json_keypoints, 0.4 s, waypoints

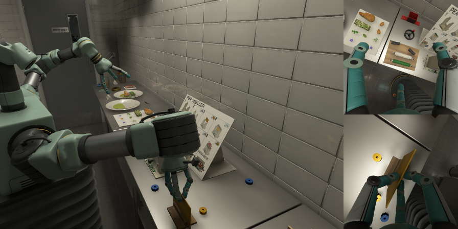R 393 -363 90, -12 -41 -91, -96 28 0, 11, tips 0 -13 147, 13 7 147, -11 6 147. L 526 329 347, 56 -11 -82, 49 -76 44, 142, tips 0 82 147, 71 -41 147, -71 -41 147. Base. Camera 9 -805 618, 58 73 -37, 78 -63 -2
{"right": {"points": [406.9, -314.2, 198.5, 408.0, -367.5, 89.8, 378.0, -358.9, 89.8], "thumb": [0.0, -13.1, 146.6], "index": [12.9, 7.3, 146.6], "middle": [-11.2, 6.4, 146.9]}, "left": {"points": [459.0, 342.7, 445.5, 565.8, 267.9, 382.4, 486.6, 390.4, 311.6], "thumb": [0.0, 82.0, 146.6], "index": [71.1, -41.0, 146.5], "middle": [-71.1, -41.0, 146.5]}, "base": [0.0, 0.0, 0.000]}

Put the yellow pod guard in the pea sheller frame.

{"right": {"points": [407.0, -314.1, 198.5, 404.5, -366.4, 89.9, 381.6, -359.8, 89.8], "thumb": [0.0, -11.9, 147.0], "index": [5.8, 3.5, 146.9], "middle": [-10.3, 5.7, 147.1]}, "left": {"points": [459.1, 342.5, 445.5, 565.8, 267.8, 382.4, 486.7, 390.3, 311.7]}, "base": [0.0, 0.1, 0.000]}
